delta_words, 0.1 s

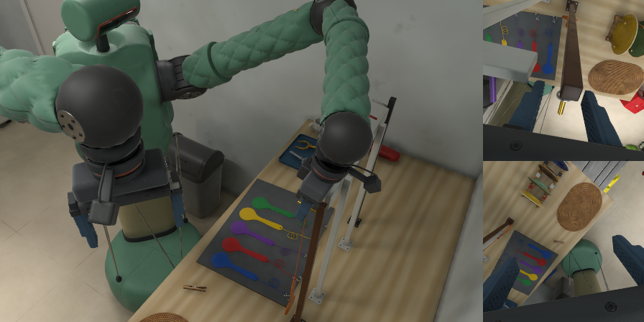R -149 449 346, 0 100 0, -95 0 -30, 110. L 137 616 529, -17 98 12, -56 0 -83, 44. Camera 1120, 0 68 73, 100 0 0

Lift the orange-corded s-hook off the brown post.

R right 0 tipaway 0 L right 0 close 4
